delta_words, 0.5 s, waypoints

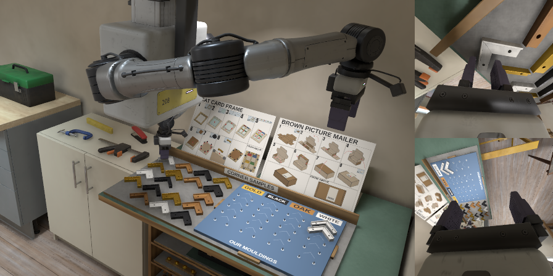R 338 313 816, 0 100 0, -53 0 -85, 94. L -148 853 1584, 0 100 0, 22 0 -97, 32. Base. Camera 902, 3 43 90, 100 -7 0

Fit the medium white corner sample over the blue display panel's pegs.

R right 0 L left 1 down 21 near 1 tipaway 0 B500500500
